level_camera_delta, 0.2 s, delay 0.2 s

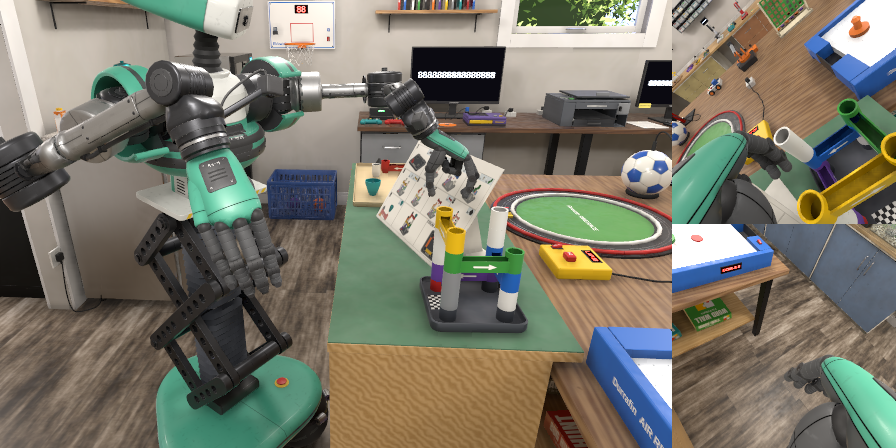R -102 265 547, 15 94 31, 38 24 -89, 96, tips 15 -12 123, 21 106 124, 4 106 125, -13 107 122, -28 104 102. L 243 326 967, 0 100 2, -100 0 2, 55, tips 15 -12 124, 24 -82 126, 7 -82 125, -10 -41 62, -22 -39 57. Base. Camera 1338, 0 38 92, 100 0 0

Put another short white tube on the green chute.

R500500500500500500500 L506472620500494500501t500501500i500499500m500500500r500500504l500500502
